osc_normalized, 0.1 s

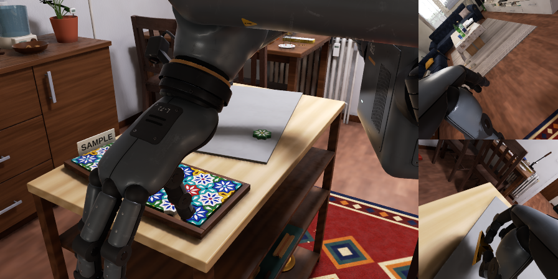R 502 -587 836, 0 0 -100, -11 -99 0, 4, tips 17 31 107, 25 57 109, 6 45 64, -14 42 56. L 428 443 1042, 0 1 -100, -49 -87 0, 96, tips 17 13 122, 29 -106 123, 6 -107 125, -18 -107 121. Base. Camera 315 716 1285, 16 -89 -44, -99 -17 -1

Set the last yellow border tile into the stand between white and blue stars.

[0.027, 0.168, -0.002, 0.001, 0.000, 0.067, 0.99, 0.000, 0.000, 0.000, 0.000, 0.000, 0.000, 0.000, 0.000, 0.000, 0.000, 0.000, 0.000, 0.000, 0.000, 0.000, 0.000, 0.000, 0.000, -1.00, 0.000, 0.000, 0.000, 0.000, 0.000, 0.000, 0.000, 0.000, 0.000, 0.000, 0.000, 0.000, 0.000, 0.000, 0.000]
